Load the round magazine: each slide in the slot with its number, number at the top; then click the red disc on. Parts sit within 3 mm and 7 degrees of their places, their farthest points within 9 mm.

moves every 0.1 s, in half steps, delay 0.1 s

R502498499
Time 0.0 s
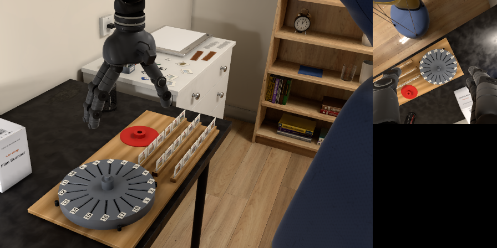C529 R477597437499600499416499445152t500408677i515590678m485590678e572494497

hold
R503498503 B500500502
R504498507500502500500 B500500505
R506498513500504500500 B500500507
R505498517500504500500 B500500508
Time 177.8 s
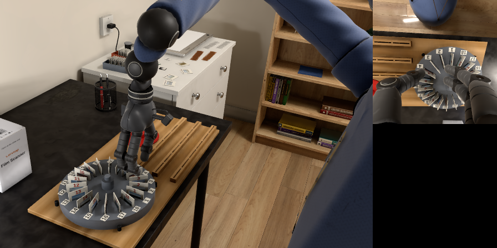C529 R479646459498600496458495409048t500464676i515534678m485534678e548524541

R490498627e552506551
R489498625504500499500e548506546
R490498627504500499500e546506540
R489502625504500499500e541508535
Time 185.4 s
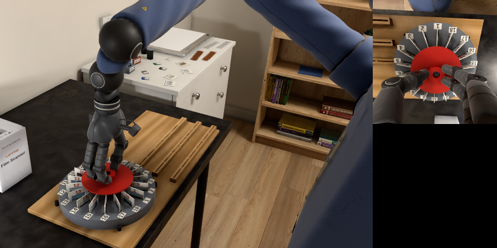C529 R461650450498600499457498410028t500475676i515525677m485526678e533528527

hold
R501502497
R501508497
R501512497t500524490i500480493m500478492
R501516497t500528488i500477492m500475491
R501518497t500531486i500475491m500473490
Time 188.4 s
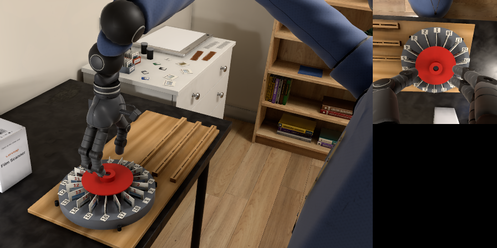C529 R461637450498600499457498410087t500445677i515555678m485554679e537522526

R499418496t500472500i500526500m500526500e523458486
R501438496t500480500i500519500m500519500
R501460497t500489500i500514499m500514499
R499478498t500493499i500508499m500508499
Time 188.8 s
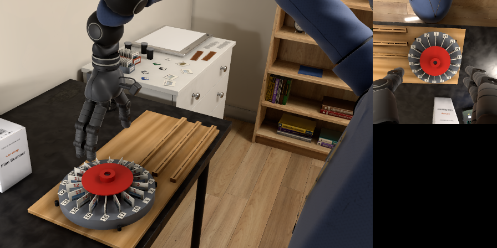C529 R461622450498600499457498410149t500413677i515585679m485585679e542513524

hold
hold
hold
hold
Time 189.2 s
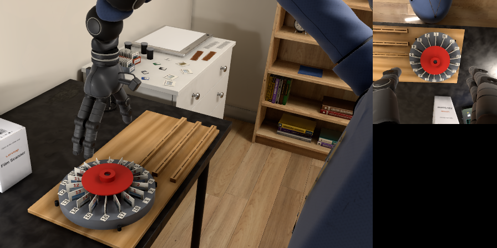C529 R461621450498600499457498410152t500408676i515591678m485591678e543511523

hold
R501500497
hold
hold
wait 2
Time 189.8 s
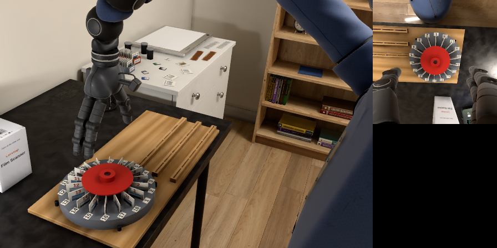C529 R461621450498600499457498410152t500408676i515591678m485591678e543512523

hold
hold
hold
hold
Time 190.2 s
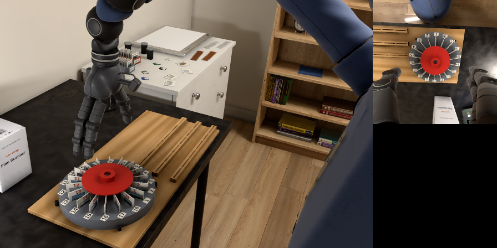C529 R461621450498600499457498410152t500408676i515591678m485591678e543512523

hold
hold
hold
hold
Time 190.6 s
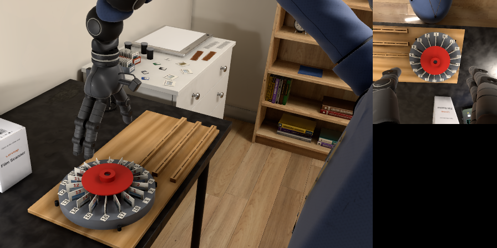C529 R461621450498600499457498410152t500408676i515591678m485591678e543512523

done
